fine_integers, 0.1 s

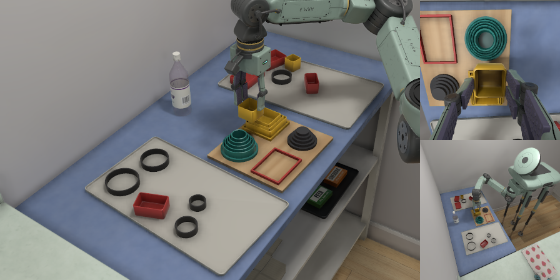R 653 22 128, 0 1 -100, 100 -6 0, 48. Base. Camera 49 944 883, 49 -61 -62, -81 -59 -6
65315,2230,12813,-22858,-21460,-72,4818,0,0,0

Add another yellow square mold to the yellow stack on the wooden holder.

64307,-2179,12113,-22814,-21607,13,4226,5,2,-1
